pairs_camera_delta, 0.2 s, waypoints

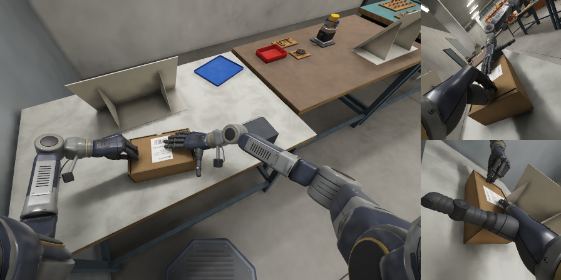R -84 61 748, -27 50 82, -94 -32 -11, 96, tips 122 2 32, 26 145 95, 2 154 101, -18 145 97, -40 123 85. L -284 64 681, 41 40 82, -85 48 19, 0, tips 16 -50 120, 23 -53 126, 7 -49 123, -10 -43 56, -22 -42 51. Base. Head 0 55. Camera 1461, 0 -57 -82

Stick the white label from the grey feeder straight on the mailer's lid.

R: position x=+1 y=+1 z=+4 rotation rx=-0.5 ry=+0.9 rz=-0.5 thumb thumb_x=+0 thumb_y=-2 thumb_z=+0 index index_x=+0 index_y=-2 index_z=+2 middle middle_x=+5 middle_y=-7 middle_z=+7 ring ring_x=+0 ring_y=+0 ring_z=+1 little little_x=+0 little_y=+0 little_z=+0 | L: position x=+0 y=+5 z=+7 rotation rx=-0.6 ry=-0.3 rz=+0.1 thumb thumb_x=+4 thumb_y=-25 thumb_z=-14 index index_x=-5 index_y=+19 index_z=-9 middle middle_x=-3 middle_y=+14 middle_z=-8 ring ring_x=+1 ring_y=+0 ring_z=+0 little little_x=+0 little_y=+0 little_z=+0 | base forward=+0 left=+0 turn_left=+0.0 | head pan=-0.1 tilt=+0.0
